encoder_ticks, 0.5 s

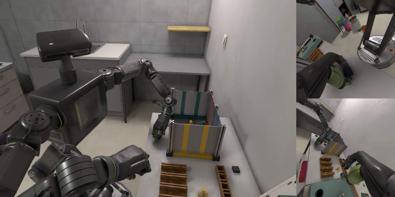R joints 65 66 -35 105 119 -74 -31, 434 -225 337, 12 32 -94, 33 88 34, 17, tips 15 31 124, 24 63 125, 6 63 125, -10 40 66, -21 40 59. L joints 87 75 -117 106 123 -54 -91, 329 291 20, 0 0 -100, 20 98 0, 36, tips 15 -21 124, 23 -73 125, 6 -71 125, -10 -40 66, -21 -39 59. Torso joints 395. Base. Camera 605 -554 793, -33 80 -50, 93 37 0
2785,2801,1645,3245,3400,1206,1695,17,15,31,124,24,63,125,6,63,125,-10,40,66,-21,40,59,3034,2896,719,3258,3449,1435,1010,36,15,-21,124,23,-73,125,6,-71,125,-10,-40,66,-21,-39,59,395,0,0,2048

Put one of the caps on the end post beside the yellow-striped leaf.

2785,2802,1645,3245,3400,1207,1695,18,15,30,124,24,63,125,6,63,125,-10,40,66,-21,40,60,3029,2895,719,3255,3449,1440,1006,24,15,-26,124,23,-66,125,6,-64,125,-10,-40,66,-21,-39,59,395,0,0,2048
